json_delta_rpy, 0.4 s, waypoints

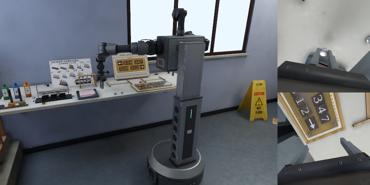R 399 -149 122, 0 0 -100, 98 -18 0, 105. L 458 594 48, 0 1 -100, -98 -19 -1, 24. Base. Camera -1359 971 646, 87 -37 -34, -39 -92 -1

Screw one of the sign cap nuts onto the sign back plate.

{"right": {"position": {"x": 0.2, "y": 0.2, "z": 0.0}, "rotation": {"roll": 0.0, "pitch": 0.0, "yaw": -2.6}}, "left": {"position": {"x": 0.1, "y": -0.6, "z": 74.9}, "rotation": {"roll": -0.1, "pitch": 0.3, "yaw": 5.3}, "grip": 0.14}}
